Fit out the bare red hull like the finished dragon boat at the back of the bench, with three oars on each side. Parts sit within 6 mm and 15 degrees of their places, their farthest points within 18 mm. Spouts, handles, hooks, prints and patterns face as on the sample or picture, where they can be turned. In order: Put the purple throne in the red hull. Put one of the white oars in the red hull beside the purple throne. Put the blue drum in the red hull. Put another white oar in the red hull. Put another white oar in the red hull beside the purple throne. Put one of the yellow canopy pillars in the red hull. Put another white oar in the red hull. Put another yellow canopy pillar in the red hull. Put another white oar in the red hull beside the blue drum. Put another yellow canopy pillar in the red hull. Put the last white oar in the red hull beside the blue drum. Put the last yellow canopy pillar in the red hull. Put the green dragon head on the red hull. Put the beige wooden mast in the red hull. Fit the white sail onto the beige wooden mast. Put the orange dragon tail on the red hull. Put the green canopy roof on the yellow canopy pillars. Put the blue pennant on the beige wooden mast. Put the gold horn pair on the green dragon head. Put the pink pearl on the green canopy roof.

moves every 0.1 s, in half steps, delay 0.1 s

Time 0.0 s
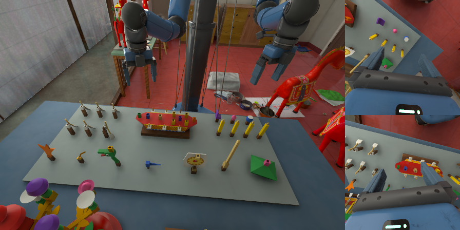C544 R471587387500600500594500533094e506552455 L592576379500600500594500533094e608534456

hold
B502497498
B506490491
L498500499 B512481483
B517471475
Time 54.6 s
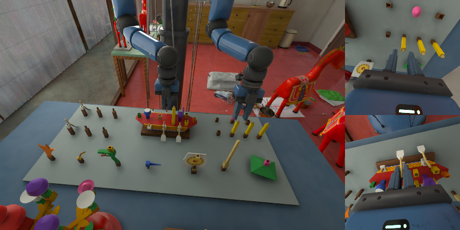C544 R498616382499600500600501493011e451549446 L573608360498598479600500491029e554549449

R501502498 L500506500
R501504498 L501514498
R501508498 L501524498
R500510500 L501528498
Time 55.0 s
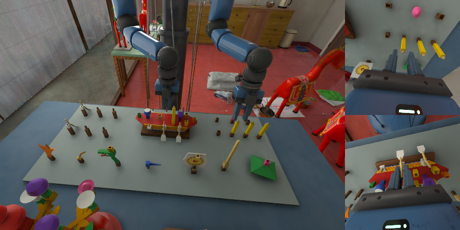C544 R498616382499600500600501493011e451549446 L573610359498598479600500491029e554549449

R500512500 L500530500
R500514500 L500528500
R500516500 L500520500
R499518502 L500514500500500500479
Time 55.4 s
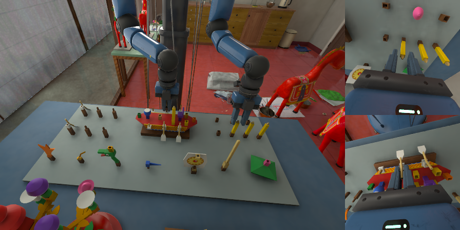C544 R498619382499600500600501493011e452549445 L573617359498598479600500491029e554549448

R500516500 L500508500
R500512500 L500504500
hold
hold
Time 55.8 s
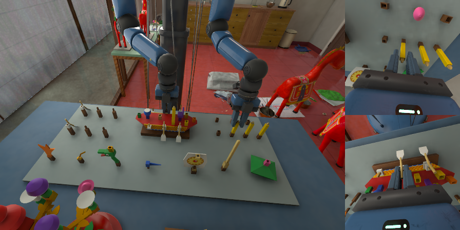C544 R498622382499600500600501493011e452549445 L573618359498598479600500491013e554549448

hold
hold
L500500500500500500496
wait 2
R500502500500500500513 L500490500
R500500500 L500480500
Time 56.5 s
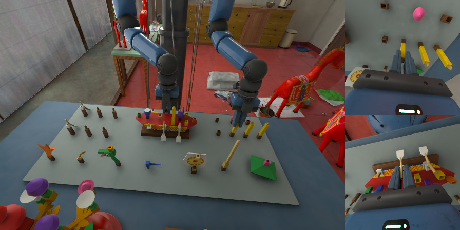C544 R498622382499600500600501493011e452549445 L573618359498598479600500491012e554549448

L500470500
L497464500500502500500
L484466500500508500500
R500496500 L470470500500516500500
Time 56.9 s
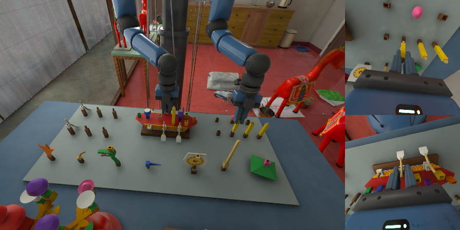C544 R498622382499600500600501493024e452549445 L572611359498598479599500490012e554549449

R500484500 L453474502500532500500
R500472500 L442478502502548501500
R499458502 L431478503502562501500
R499446502500502500504 L424478502500570500500
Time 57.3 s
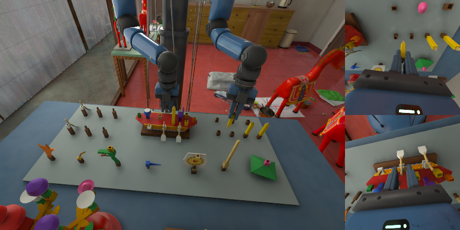C544 R498618382500600500600500493024e451549446 L562606360492598481593500462012e554549450

R494440500500506500500 L421478505500574500500
R483438501500514500500 L421478505499574502500
R459448501502532501500 L421478505500574503500
R434460503502552501500 L422478503502574501500
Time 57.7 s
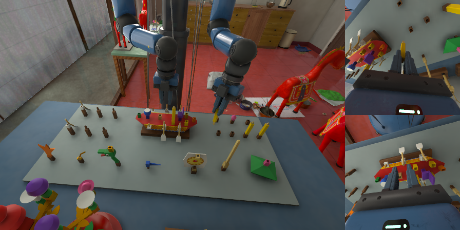C544 R495605382500600500599500484028e449549448 L544601361483598487558499419012e556549447

R417478504500572500500 L427480505500570500500
R409492503501586498500 L432482504500564500500
R405500505503592500500 L439486505502554501500
R407506503502594501500 L448490502500542503500
